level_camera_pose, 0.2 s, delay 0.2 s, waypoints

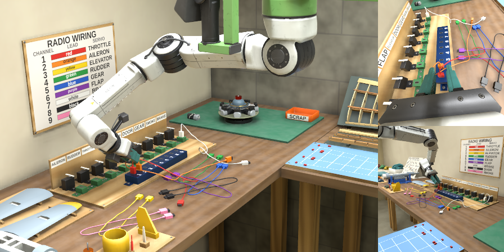R -207 658 1729, 37 62 69, 88 0 -47, 28. Base. Camera 756, -1 31 95, 100 3 0
R448665682537562569588500453028 B500500500

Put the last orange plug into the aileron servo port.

R461656689505578563600499493028
